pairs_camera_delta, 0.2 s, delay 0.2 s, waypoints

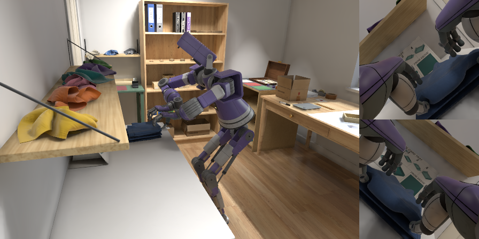R -181 4 1754, -58 81 4, -64 -42 -64, 41, tips 15 19 124, 21 75 125, 4 75 125, -12 75 121. L -139 45 1639, -58 81 4, 77 53 35, 41, tips 15 -19 124, 21 -75 125, 4 -75 125, -13 -75 121. Base. Camera 1460, 2 -94 -33

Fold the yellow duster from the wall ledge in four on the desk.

R: position x=+0 y=-3 z=-1 grip=+1 thumb thumb_x=+0 thumb_y=+0 thumb_z=+0 index index_x=+0 index_y=+0 index_z=+0 middle middle_x=+0 middle_y=+1 middle_z=+0 ring ring_x=+0 ring_y=+1 ring_z=+0 | L: position x=+0 y=-3 z=-1 rotation rx=+0.2 ry=-0.1 rz=-0.3 grip=-1 thumb thumb_x=+0 thumb_y=+0 thumb_z=+0 middle middle_x=+0 middle_y=-1 middle_z=-1 ring ring_x=+0 ring_y=+0 ring_z=+0
